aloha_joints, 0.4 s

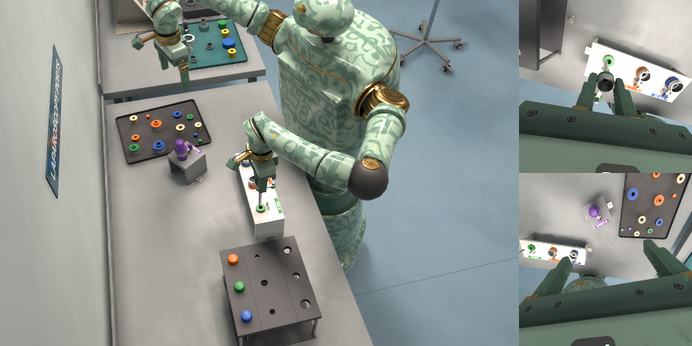R joints 136 43 -99 98 -107 128 -170, 463 -221 388, 0 0 -100, 0 -100 0, 110. L joints 114 39 -98 118 132 -104 -86, 423 138 220, 1 0 -100, -28 -96 -1, 26. Torso joints 284. Base. Camera 920 810 1254, -38 -52 -76, -80 59 0
[1.994, 0.674, -1.713, 2.061, 2.312, -1.808, -1.494, 0.24, 2.366, 0.756, -1.733, 1.706, -1.876, 2.228, -2.971, 1.00, 0.284, 0.000, 0.000, 0.000]

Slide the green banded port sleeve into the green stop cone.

[1.978, 0.657, -1.714, 2.078, 2.289, -1.787, -1.472, 0.23, 2.365, 0.757, -1.733, 1.707, -1.876, 2.227, -2.971, 1.00, 0.284, 0.000, 0.000, 0.000]
